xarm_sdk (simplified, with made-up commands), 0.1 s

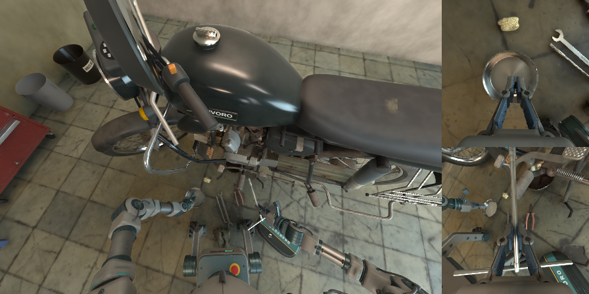R 360 -210 346, 49 49 -72, 33 -87 -37, 8. L 430 185 106, 30 -24 -92, -60 -80 1, 4. Base. Camera 390 -3 1230, 36 -1 -93, -4 -100 0
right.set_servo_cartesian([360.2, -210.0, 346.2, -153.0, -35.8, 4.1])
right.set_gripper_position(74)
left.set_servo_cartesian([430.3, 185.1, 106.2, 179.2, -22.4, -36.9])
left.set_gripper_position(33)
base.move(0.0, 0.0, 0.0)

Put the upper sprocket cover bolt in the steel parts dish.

right.set_servo_cartesian([360.2, -210.1, 346.9, -152.9, -35.8, 4.1])
right.set_gripper_position(0)
left.set_servo_cartesian([431.9, 186.4, 98.0, 179.2, -22.4, -36.6])
left.set_gripper_position(0)
